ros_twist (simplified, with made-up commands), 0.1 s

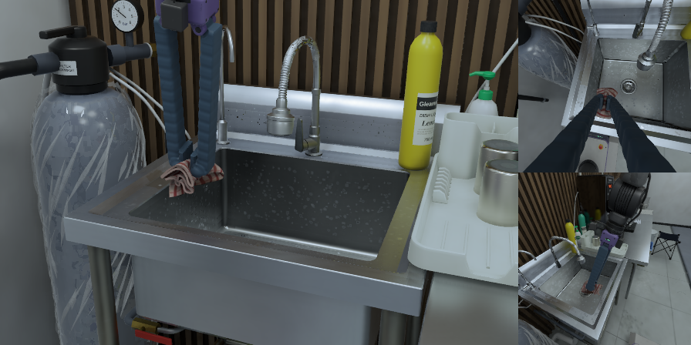R 619 -139 320, 28 17 -94, 4 -99 -16, 7. Camera -205 -586 658, 87 34 -36, 37 -93 0

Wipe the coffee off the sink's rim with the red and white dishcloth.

twist: {linear: {x: -0.079, y: -0.227, z: 0.015}, angular: {x: -0.04, y: -0.03, z: -0.14}}
gripper: {position: 0.005}
